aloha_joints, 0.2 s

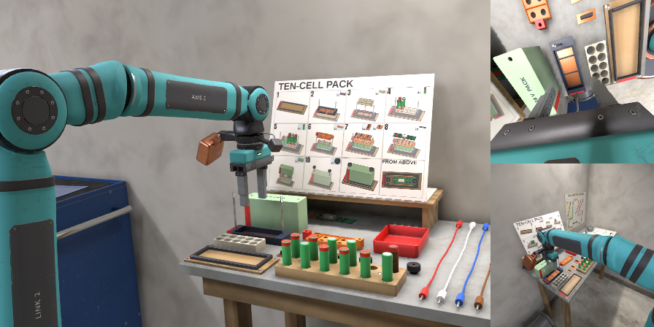R joints -29 0 99 0 81 -95, 582 284 105, 0 0 -100, -84 -55 0, 67. Base. Camera 140 -806 412, 36 91 -19, 92 -38 -7
[-0.500, -0.004, 1.736, -0.003, 1.409, -1.651, 0.61, 0.000, 0.000, 0.000]

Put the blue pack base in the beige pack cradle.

[-0.502, 0.007, 1.811, -0.001, 1.321, -1.695, 0.61, 0.000, 0.000, 0.000]
